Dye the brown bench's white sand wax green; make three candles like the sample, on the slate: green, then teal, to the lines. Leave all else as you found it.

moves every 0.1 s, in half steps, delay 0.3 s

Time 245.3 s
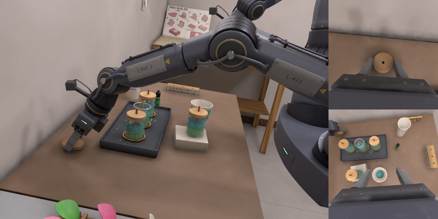C523 R542562503453588507514499599075e632464513 L449614438453588507514500599058e540525406

L507458504500502500500
L516438512500506500500
L533420528500510500500
L551414545500516500500
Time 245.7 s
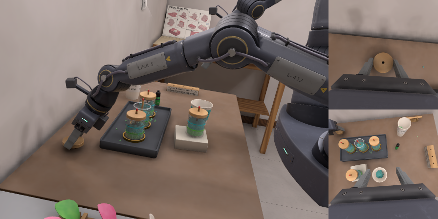C523 R542562503453588507514499599075e632464513 L449611438453588507514500599058e540524406

L571422559500522500500
L583440570500528500500
L589454578500530500500
L592462581500532500500
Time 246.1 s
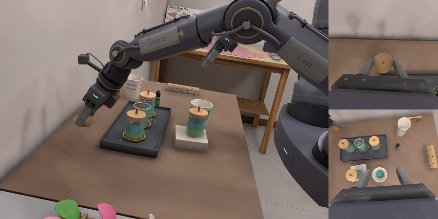C523 R542562503453588507514499599075e632464513 L459593447453588512526500597058e547506405

L596470583500532500500
L596476581500532498500
L588482573500528498500e521476507
L571488559500522500500e515484507
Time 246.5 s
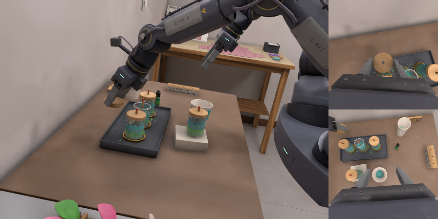C523 R542562503453588507514499599075e632464513 L475586461456587521544500590058e554496406

L546492539500514500500
L526496520500508500500
hold
R502498498
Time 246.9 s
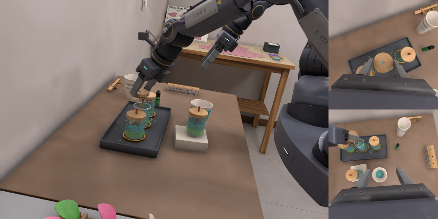C523 R542562503453588507514500599075e631463513 L493583476461588529560500580058e559490409

L500498498
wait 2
L502502498
L502506498
L500510498
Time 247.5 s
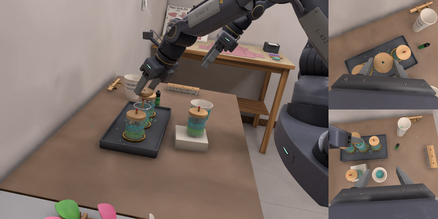C523 R542562503453588507514500599075e631463513 L494583477462588529562500579058e560490409

L500514498
L500518498
L502516498
L502510498
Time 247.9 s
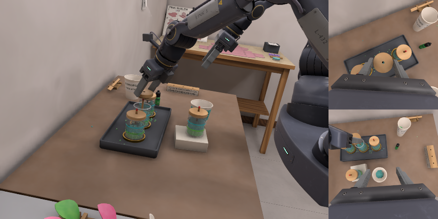C523 R542562503453588507514500599075e631463513 L494584477462588529561500579058e559490410

L502506498
L502504498
hold
hold
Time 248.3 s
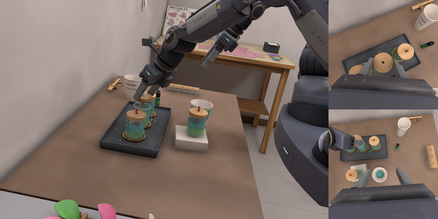C523 R542562503453588507514500599075e631463513 L494588477462588529561500579058e558491411

hold
L502502498
L502506498
L502514498
L500518498
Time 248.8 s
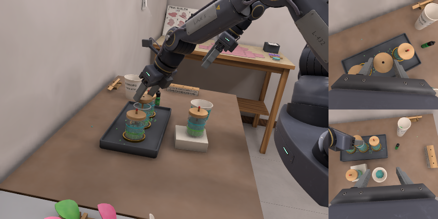C523 R542562503453588507514500599075e631463513 L494588477462588529561500579058e558492411

L500518498
L502516498
L502512498
L502506498500502500516
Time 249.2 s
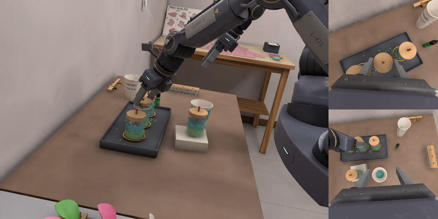C523 R542562503453588507514500599075e631463513 L494592477462588529561500579058e558493412

hold
hold
hold
L502498500
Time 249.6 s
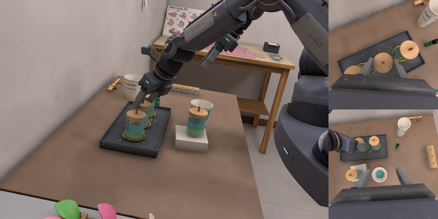C523 R542562503453588507514500599075e631463513 L494594477462588530562500578068e557494413

hold
hold
hold
hold
hold
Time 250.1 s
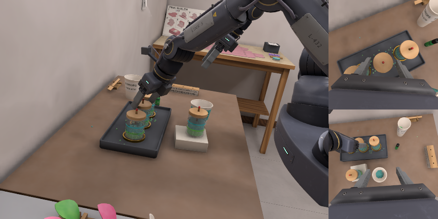C523 R542562503453588507514500599075e631463513 L494594477462588530562500578074e557494413

L505490495
L510480492
L515460489
L520444484500498500506
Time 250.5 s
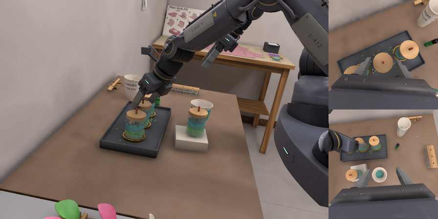C523 R542562503453588507514500599075e631463513 L494594477462588530562500578074e557494412

L526432467500494500500
L530432449500492500500
L538444423500486498500
L546456398498478498500
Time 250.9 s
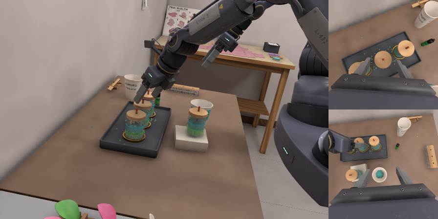C523 R542562503453588507514500599075e631463513 L497585474462588529561500579074e562486408

L551466384498474498500
L554470381498474498500
L554472379498474500500
L553472377500474500500
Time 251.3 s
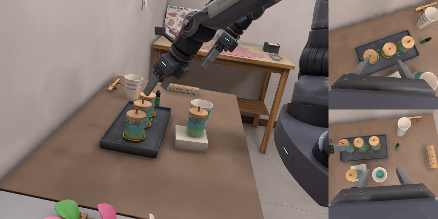C523 R542562503453588507514500599075e631463513 L505574457459588524551500586080e575474396

L554472379500474500500
L552472379498474500500
L551472382498474500500
L546474396500478502500
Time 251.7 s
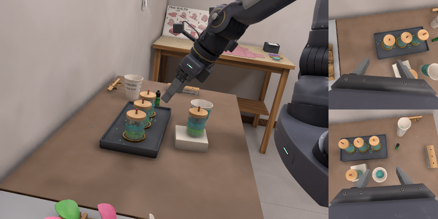C523 R542562503453588507514500599075e631463513 L516568432456588517534499594080e591466383

L538480416500482502500
L527488445500488500500
L512494474
hold
